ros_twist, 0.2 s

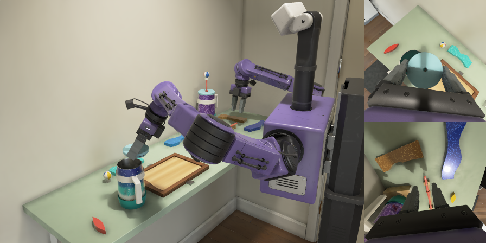R 418 -469 97, 10 8 -99, -97 22 -8, 34. L 509 282 185, 50 17 -85, 33 -94 0, 85. Base. Camera -101 1101 659, 44 -82 -36, -89 -46 -3

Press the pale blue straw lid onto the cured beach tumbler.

right_twist: {linear: {x: 0.000, y: 0.000, z: 0.000}, angular: {x: 0.00, y: 0.00, z: 0.00}}
right_gripper: {position: 0.034}
left_twist: {linear: {x: 0.007, y: 0.088, z: -0.026}, angular: {x: 0.00, y: 0.00, z: 0.00}}
left_gripper: {position: 0.075}
cmd_vel: {linear: {x: 0.000, y: 0.000}, angular: {z: 0.00}}
